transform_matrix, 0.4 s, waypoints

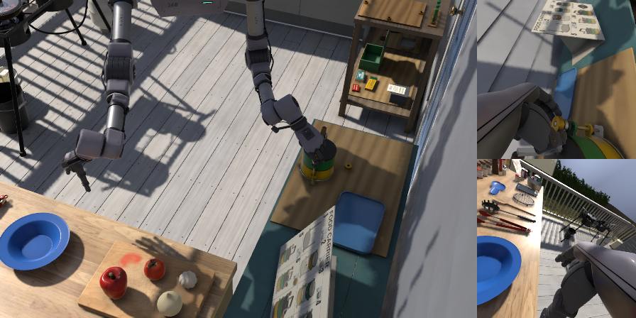R 576 -420 261, 13 -3 -99, -84 -53 -9, 96, tips 15 -12 123, 26 105 124, 5 106 125, -16 106 122, -40 102 103. L 480 396 149, -6 40 -91, -95 -29 -7, 25, tips 15 -29 124, 22 -68 125, 5 -68 126, -11 -40 62, -27 -38 56. Base. Camera 1771 -81 1500, -70 10 -71, 14 99 1
right matrix: 0.522 -0.844 0.127 0.576 -0.848 -0.529 -0.032 -0.420 0.094 -0.090 -0.991 0.261; gripper: 0.096; thumb: 0.015 -0.012 0.123; index: 0.026 0.105 0.124; middle: 0.005 0.106 0.125; ring: -0.016 0.106 0.122; little: -0.040 0.102 0.103
left matrix: 0.291 -0.955 -0.060 0.480 -0.869 -0.290 0.401 0.396 -0.400 -0.065 -0.914 0.149; gripper: 0.025; thumb: 0.015 -0.029 0.124; index: 0.022 -0.068 0.125; middle: 0.005 -0.068 0.126; ring: -0.011 -0.040 0.062; little: -0.027 -0.038 0.056
base: 0.000 0.000 0.000

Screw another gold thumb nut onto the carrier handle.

right matrix: 0.522 -0.843 0.126 0.576 -0.848 -0.530 -0.032 -0.420 0.094 -0.090 -0.991 0.261
left matrix: 0.872 -0.331 -0.361 0.484 -0.277 -0.941 0.193 0.398 -0.404 -0.068 -0.912 0.149; thumb: 0.015 -0.028 0.125; index: 0.022 -0.066 0.125; middle: 0.005 -0.066 0.126; ring: -0.011 -0.040 0.066; little: -0.027 -0.038 0.059
